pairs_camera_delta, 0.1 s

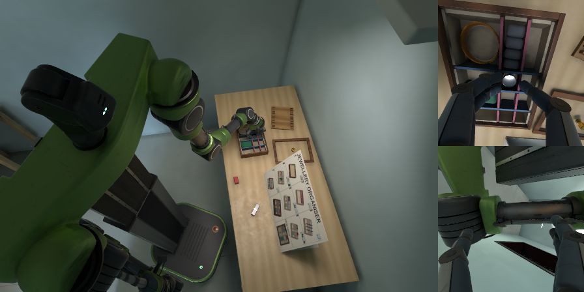R -283 331 702, -71 -61 -37, -53 10 84, 126, tips 0 -75 146, 12 74 147, -12 74 147. L 215 -69 1531, 4 47 88, 99 -15 3, 28, tips 0 23 145, 12 -22 146, -12 -23 146. Base. Camera 2184, -4 -46 -88

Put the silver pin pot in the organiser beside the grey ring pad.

R: position x=+0 y=+0 z=+0 rotation rx=+0.1 ry=+0.0 rz=+0.0 | L: position x=+0 y=-2 z=-5 grip=+5 thumb thumb_x=+0 thumb_y=+3 thumb_z=+0 index index_x=+0 index_y=-5 index_z=+1 middle middle_x=+0 middle_y=-2 middle_z=+0 | base forward=+0 left=+0 turn_left=+0.0
